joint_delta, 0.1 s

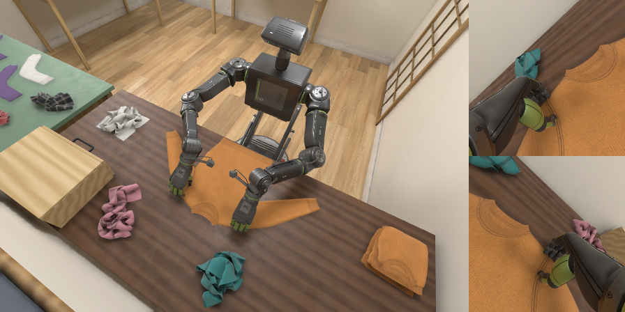R joints 81 20 -73 61 -128 69 -138, 687 -127 20, 0 0 -100, 100 0 0, 40, tips 15 20 124, 21 74 126, 4 74 126, -12 75 122, -27 77 109. L joints 74 19 -58 62 43 -74 34, 689 142 25, 0 0 -100, -100 1 0, 40, tips 15 -20 124, 21 -74 125, 4 -74 125, -12 -75 122, -27 -77 109. Torso joints 245. Base. Camera 955 217 886, -51 -23 -83, -48 88 5

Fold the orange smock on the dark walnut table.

R497501499501498497502501t500500500i500500500m500500500r500500500l500500500 L497500500500499503500501t500500500i500500500m500500500r500500500l500500500 B500500500
